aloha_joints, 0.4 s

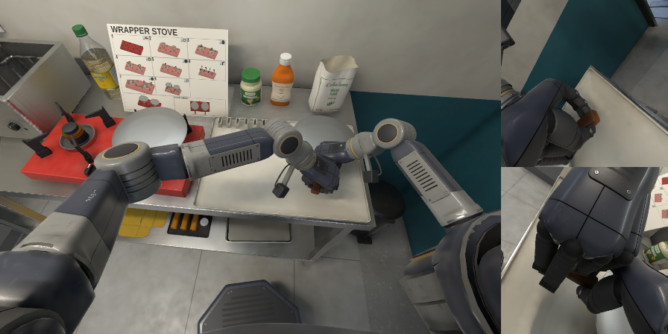R joints 79 50 -88 92 80 -71 -57, 435 -262 63, -1 -1 -100, 44 90 -1, 1, tips 15 41 121, 24 59 124, 8 54 121, -10 42 56, -22 42 51. L joints -10 64 -83 67 82 -51 -52, 383 -232 88, 19 -11 -97, 44 90 -1, 17, tips 16 -31 123, 20 -63 125, 8 -63 125, -10 -42 56, -22 -42 51. Torso joints 719. Base. Head -7 57. Camera 105 -12 666, 53 -6 -84, -12 -99 0
[-0.169, 1.112, -1.443, 1.173, 1.440, -0.883, -0.909, 0.18, 0.016, -0.031, 0.123, 0.020, -0.063, 0.125, 0.008, -0.063, 0.125, -0.010, -0.042, 0.056, -0.022, -0.042, 0.051, 1.372, 0.881, -1.537, 1.597, 1.402, -1.241, -0.995, 0.01, 0.015, 0.041, 0.121, 0.024, 0.059, 0.124, 0.008, 0.054, 0.121, -0.010, 0.042, 0.056, -0.022, 0.042, 0.051, 0.719, 0.000, 0.000, 0.000, -0.121, 0.999]

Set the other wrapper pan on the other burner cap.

[-0.010, 1.107, -1.473, 1.319, 1.425, -0.936, -0.886, 0.02, 0.022, -0.077, 0.096, 0.020, -0.037, 0.113, 0.004, -0.039, 0.112, -0.011, -0.043, 0.056, -0.021, -0.041, 0.051, 1.266, 0.916, -1.499, 1.691, 1.383, -1.242, -0.830, 0.00, 0.022, 0.079, 0.096, 0.019, 0.035, 0.113, 0.005, 0.041, 0.114, -0.010, 0.042, 0.057, -0.022, 0.042, 0.050, 0.719, 0.000, 0.000, 0.000, -0.120, 0.999]
